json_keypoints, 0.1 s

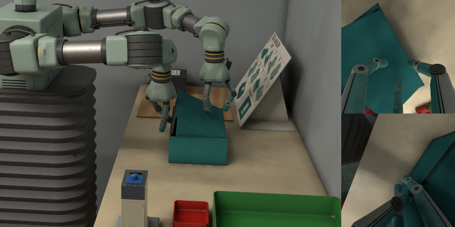R 432 9 73, -2 11 -99, 100 -1 -2, 31, tips 0 35 129, 12 13 155, -16 8 155. L 605 10 135, 6 0 -100, 100 -2 6, 51, tips 0 33 147, 29 -17 147, -29 -16 146. Base. Camera 515 -1665 707, -3 94 -34, 100 4 3
{"right": {"points": [434.4, -3.4, 192.7, 407.0, 9.6, 73.8, 457.9, 9.2, 72.9], "thumb": [0.0, 35.1, 128.6], "index": [12.4, 12.5, 155.0], "middle": [-15.7, 8.4, 155.3]}, "left": {"points": [597.5, 10.9, 254.4, 639.9, 9.7, 136.8, 569.5, 11.0, 132.5], "thumb": [0.0, 33.0, 146.6], "index": [28.9, -17.4, 146.6], "middle": [-28.7, -16.5, 146.5]}, "base": [0.0, 0.0, 0.000]}

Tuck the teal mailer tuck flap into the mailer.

{"right": {"points": [430.5, -4.5, 197.0, 403.0, 8.5, 78.2, 453.5, 8.1, 77.2], "thumb": [0.0, 34.8, 128.3], "index": [13.1, 13.3, 155.7], "middle": [-15.4, 7.6, 155.7]}, "left": {"points": [577.3, 11.9, 242.8, 609.7, 11.6, 122.0, 539.4, 12.8, 123.6], "thumb": [0.0, 33.1, 146.6], "index": [28.8, -16.4, 146.6], "middle": [-28.5, -16.4, 146.5]}}
